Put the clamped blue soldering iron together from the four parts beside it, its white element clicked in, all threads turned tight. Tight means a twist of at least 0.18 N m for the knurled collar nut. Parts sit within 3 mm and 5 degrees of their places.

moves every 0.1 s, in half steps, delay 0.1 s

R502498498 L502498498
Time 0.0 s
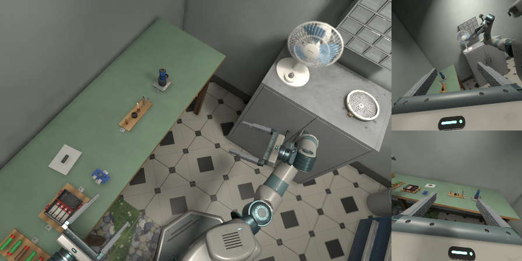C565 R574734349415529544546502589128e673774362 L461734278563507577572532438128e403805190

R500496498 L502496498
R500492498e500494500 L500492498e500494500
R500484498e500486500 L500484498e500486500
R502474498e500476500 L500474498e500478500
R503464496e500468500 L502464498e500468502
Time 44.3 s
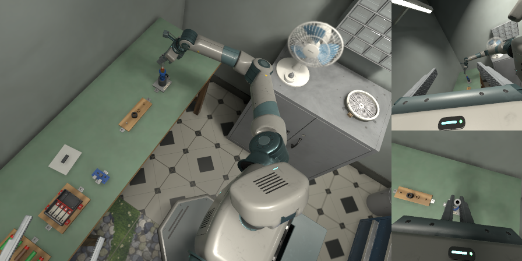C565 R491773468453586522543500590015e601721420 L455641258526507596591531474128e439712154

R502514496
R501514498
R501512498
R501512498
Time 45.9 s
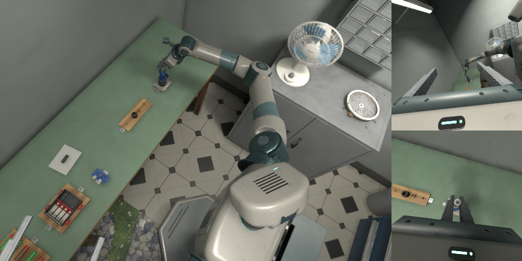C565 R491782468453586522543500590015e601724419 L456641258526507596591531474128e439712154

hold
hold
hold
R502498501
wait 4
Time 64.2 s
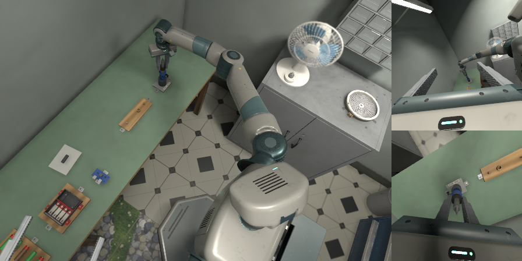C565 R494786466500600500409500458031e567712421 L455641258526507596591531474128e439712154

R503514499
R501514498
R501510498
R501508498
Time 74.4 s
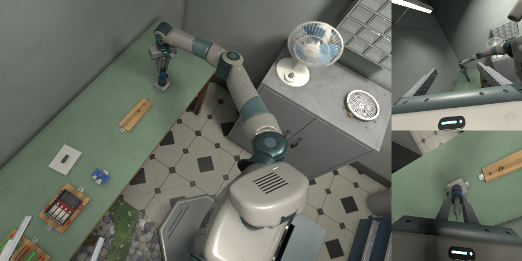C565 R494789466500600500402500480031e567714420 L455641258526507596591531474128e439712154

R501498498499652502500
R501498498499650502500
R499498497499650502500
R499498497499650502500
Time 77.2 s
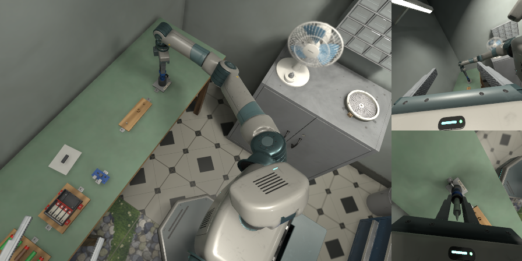C565 R494789466500600500505500400031e564725417 L455641258526507596591531474128e439712154

R504498502502574501500
R502498501502566501500e484524487
R503498499502550501500
hold
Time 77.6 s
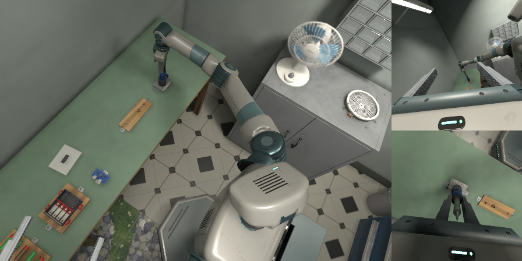C565 R494789466500600500462500408031e563728415 L455641258526507596591531474128e439712154

R503498499
hold
hold
R503498499500500500500
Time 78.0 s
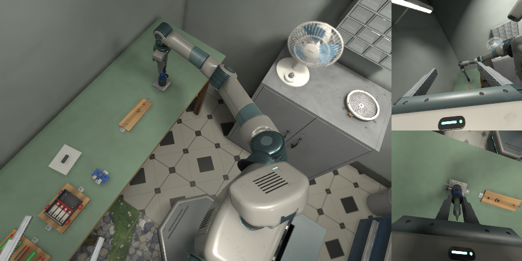C565 R494789466499600500457500410031e563729415 L455641258526507596591531474128e439712154

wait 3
R503498499500500500510
hold
R503498499500494500500
R503498499500460500500
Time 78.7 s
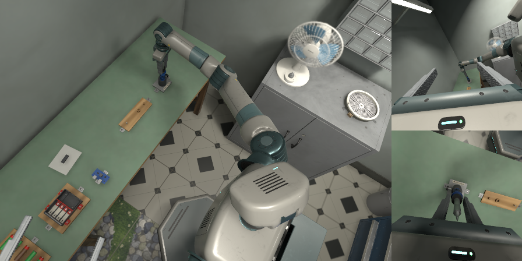C565 R494789466499600500457500410041e563728415 L455641258526507596591531474128e439712154

R503498499502416501500
R503498499502378501500e500492504
R503498499502360501500
R501498498500352500500
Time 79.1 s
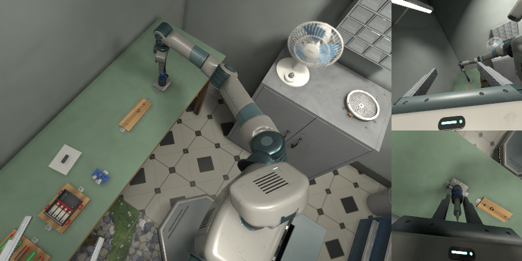C565 R494789466499600500499500400041e564727416 L455641258526507596591531474128e439712154

R501496498501350498500
R501496498500350500500
R503498499502350501500
R503498499502350501500
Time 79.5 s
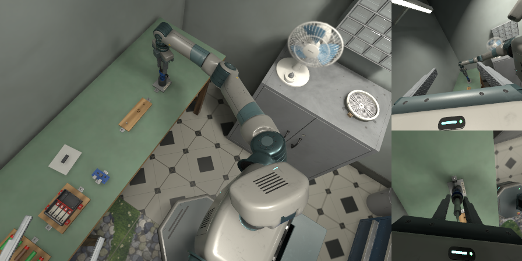C565 R494789466500600500571500430041e564724417 L455641258526507596591531474128e439712154

R503498499502348501500
R501498498502348501500
R503498499500348500500
R503498499500350500500
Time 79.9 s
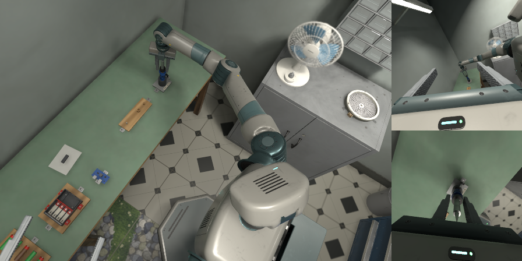C565 R494789466499600500600501504041e565722418 L455641258526507596591531474128e439712154

R503496499500350500500
R503498499502350501500
R503498499502348501500
R503498499502348501500
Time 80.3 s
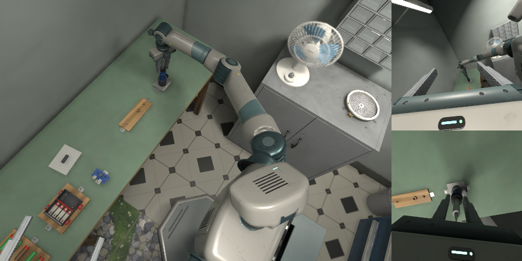C565 R494789466499600500566500575041e566720419 L455641258526507596591531474128e439712154

R501498498500350500500
R501498498500350500500
R503498499501350498500
R503498499500348500500
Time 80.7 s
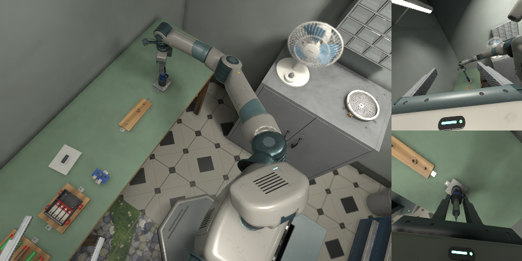C565 R494789466499600500491500600041e566718419 L455641258526507596591531474128e439712154

R503496499502348501500
R503498499500350500500
R503498499502350501500
R503498499500350500500
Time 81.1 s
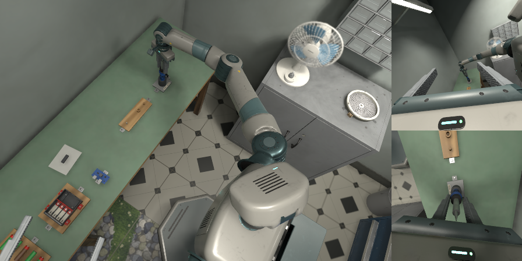C565 R494789466499600500421499562041e567716420 L455641258526507596591531474128e439712154

R501498498500348500500e490498498
R501498498500348500500
R501498498502348501500
R503498499502350501500
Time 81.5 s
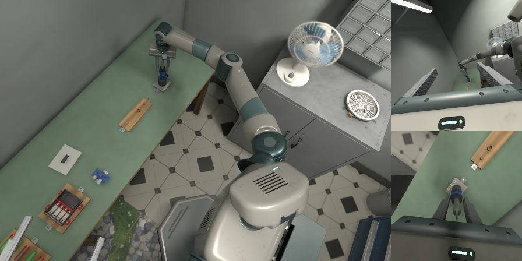C565 R494789466499600500401499485041e566715420 L455641258526507596591531474128e439712154

R503496499502354501500
R503498499503390499500
R501498498501434498500
hold
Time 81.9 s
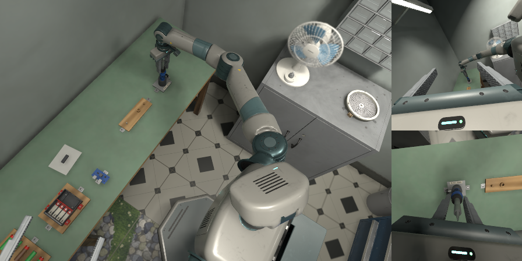C565 R494789466499600500436500424041e567714420 L455641258526507596591531474128e439712154

hold
hold
hold
R503498497499500502460
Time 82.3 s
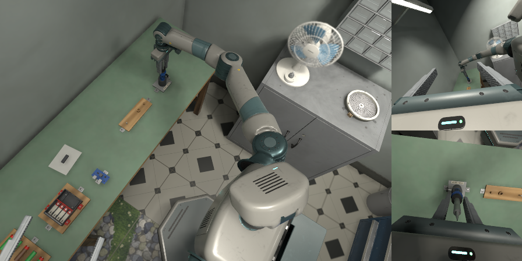C565 R494789466500600500441500419041e566714420 L455641258526507596591531474128e439712154

hold
hold
R503498499
R503498499500506500500
R503498499500542500500
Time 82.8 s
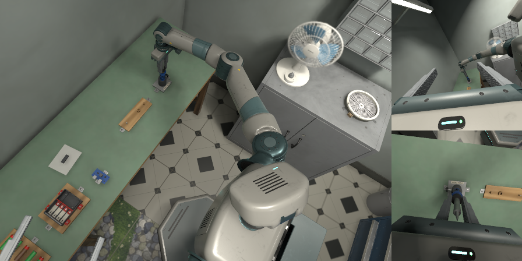C565 R494789466500600500442500419031e567714420 L455641258526507596591531474128e439712154

R503498499500586500500
R503498499500622500500
R503498499500640500500
R501498498499646502500
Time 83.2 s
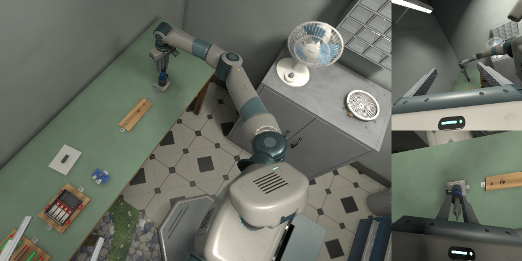C565 R494789466500600500408500460031e567715420 L455641258526507596591531474128e439712154

R501498498499650502500
R501498498499650502500
R501498498499650502500
R499498497499650502500
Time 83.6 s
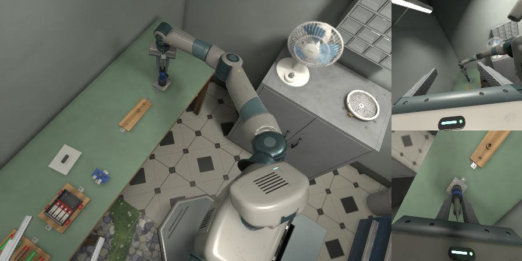C565 R495789466500600500404500529031e567716420 L456641258526507596591531474128e439712154

R499498497499652502500
R499498497499652502500e490518493
R498498499499652502500
R498498499499650502500
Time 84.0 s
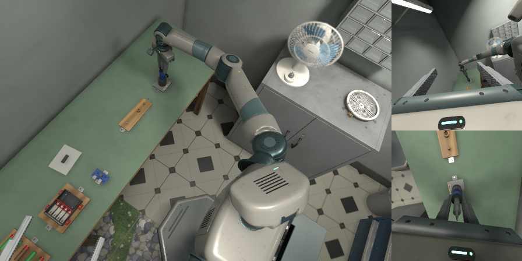C565 R495789466500600500456500590031e566718419 L456641258526507596591531474128e439712154

R498498499499650502500
R497498501499650502500
R497498501501652503500
R497498501501652503500
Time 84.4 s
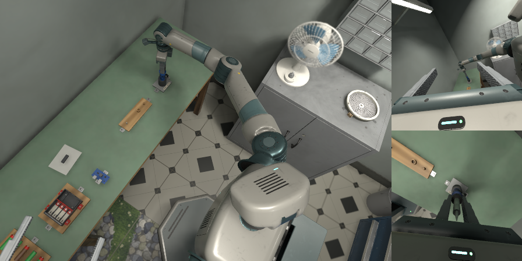C565 R495789466500600500534500594031e566720419 L456641257526507596591532474128e439712154

R497498501501652503500
R497498503501652503500
R498498504501652503500
R498498504501650503500
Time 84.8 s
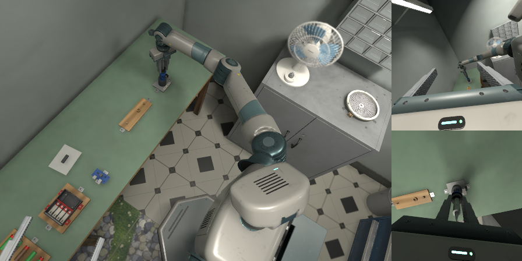C565 R495789466500600500592500539031e565722418 L455641257526507596591531474128e439712154

R498498504501650503500
R498498504501650503500
R500498504502648501500
R501498503502624501500
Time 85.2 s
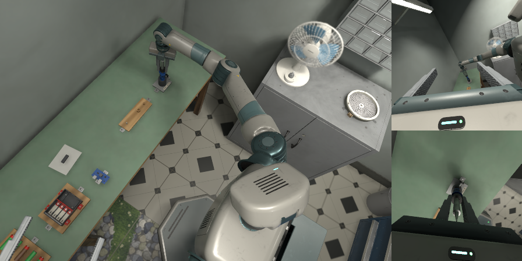C565 R494789466500600500592500461031e565724417 L455641257526507596591531474128e439712154

R501498503502596501500
R501498503502570501500e490514493
R501498503502558501500
R501498503502552501500
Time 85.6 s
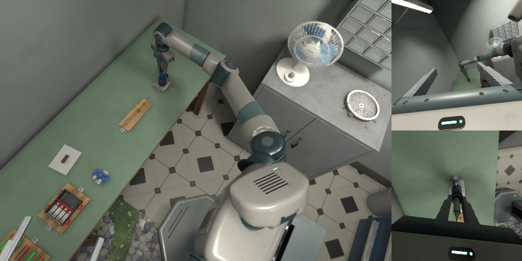C565 R494789466500600500560500420031e564725417 L455641258526507596591531474128e439712154

R503498503502554501500
R503498503502578501500
R504498502502606501500
R504498502500630500500
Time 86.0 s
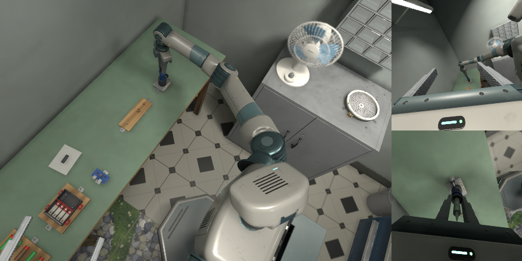C565 R494789466500600500529500404031e563727416 L455641257526507596591531474128e439712154

R504498502500638500500
R504498502500608500500
R502498501500566500500
hold
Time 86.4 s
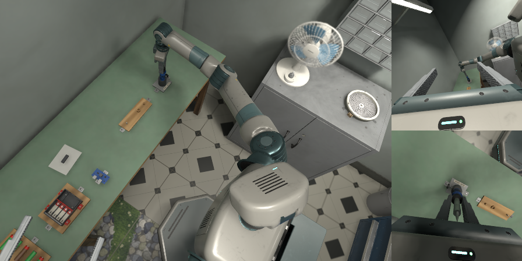C565 R494789466500600500464500407031e563729415 L455641258526507596591531474128e439712154

R503498499
hold
hold
R503498499500500500510
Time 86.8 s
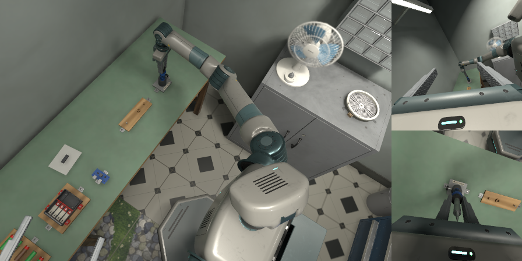C565 R494789466499600500457500410031e563729415 L455641258526507596591531474128e439712154

hold
R503498499500496500500
R503498499502460501500
R503498499502416501500
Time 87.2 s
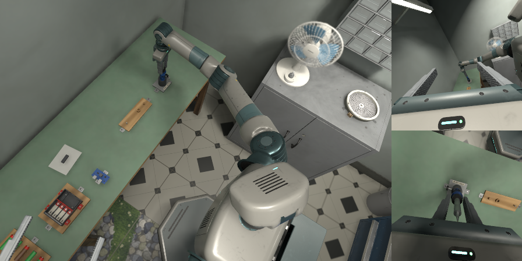C565 R494789466500600500458500409041e563729415 L455641258526507596591531474128e439712154

R503498499502378501500
R501498498500360500500
R501498498501352498500
R501498498500350500500
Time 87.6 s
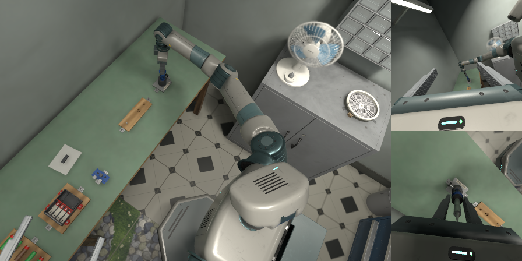C565 R494789466500600500518500402041e564726416 L455641258526507596591531474128e439712154

R503498499502350501500
R503498499502350501500
R503496499502350501500
R501496498502348501500
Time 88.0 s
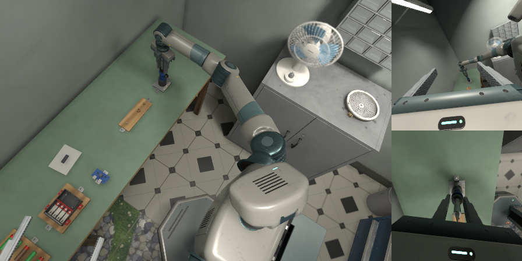C565 R494789466500600500589501454041e565724417 L455641258526507596591531474128e439712154

R503498499500348500500
R503498499500350500500
R503498499500350500500e493492501
R503498499502350501500
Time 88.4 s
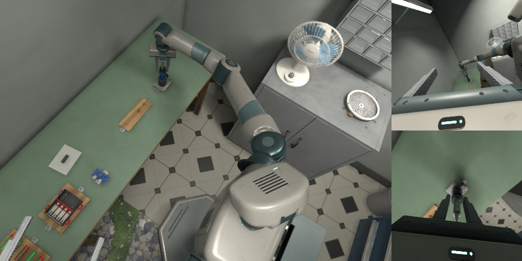C565 R494789466500600500594500533041e565721418 L455641258526507596591531474128e439712154

R503498499502350501500
R503498499502350501500
R501498498500350500500
R501498498500348500500
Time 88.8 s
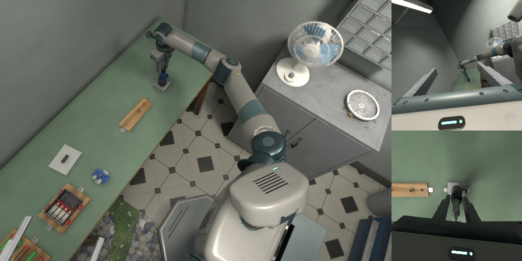C565 R494789466499600500550500587041e566720419 L455641258526507596591531474128e439712154

R501498498500348500500
R503498499502348501500
R503498499502350501500
R503498499502350501500
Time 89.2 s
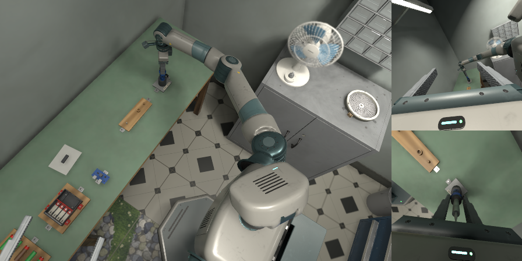C565 R494789466499600500471500596041e567718419 L455641258526507596591531474128e439712154

R503496499501350498500
R503498499501350498500
R503498499501350498500
R503498499500350500500
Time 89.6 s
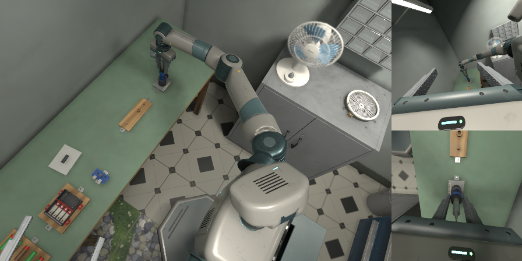C565 R494789466500600500411500545041e566716420 L455641258526507596591531474128e439712154

R503498499500348500500
R501496498500348500500
R501498498502348501500
R501498498502354501500
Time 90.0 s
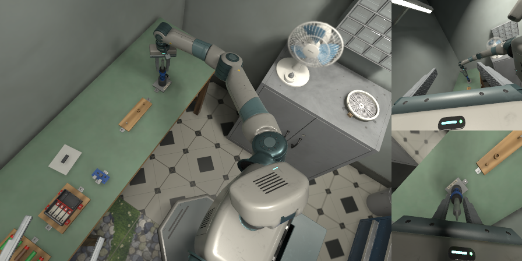C565 R494789466500600500406500466041e566715420 L455641258526507596591531474128e439712154

R503498497500390500500
R503498497500434500500
hold
hold
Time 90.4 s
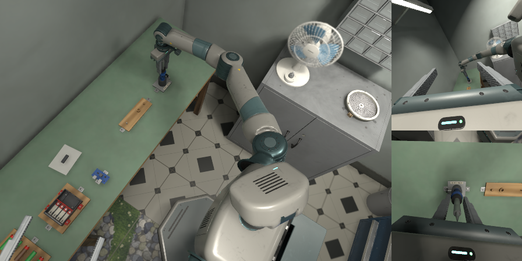C565 R494789466499600500439500421041e567714421 L455641258526507596591531474128e439712154

hold
hold
R501498498500500500460
hold
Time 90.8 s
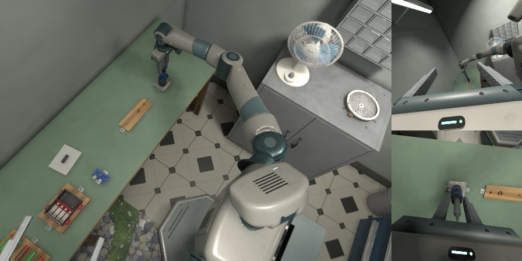C565 R494789466499600500441500419031e567714421 L455641258526507596591531474128e439712154

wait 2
R502498501500506500500
R502498501500542500500
R502498501500586500500
R503498499500622500500
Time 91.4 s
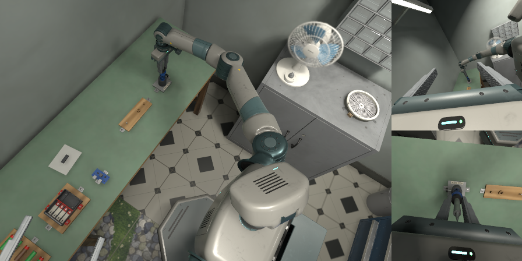C565 R494789466499600500433500425031e567714420 L455641258526507596591531474128e439712154

R501498498500640500500e492514494
R501498498500648500500
R501498498500650500500
R501498498500652500500
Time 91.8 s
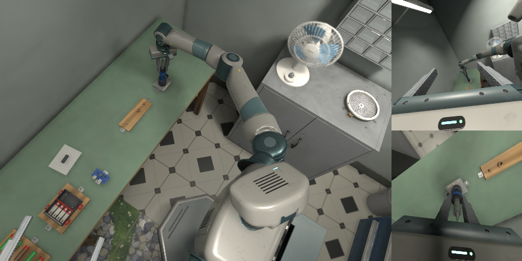C565 R494789466499600500401499489031e567716420 L455641258526507596591531474128e439712154

R501498498500652500500
R500498500497650501500
R500498500497650501500
R500498500499650502500
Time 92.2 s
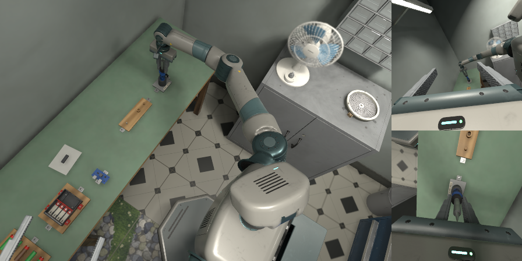C565 R495789466500600500424499565031e566717420 L456641258526507596591531474128e439712154

R500498500499652502500
R500498500499652502500
R498498499499652502500
R498498499499650502500
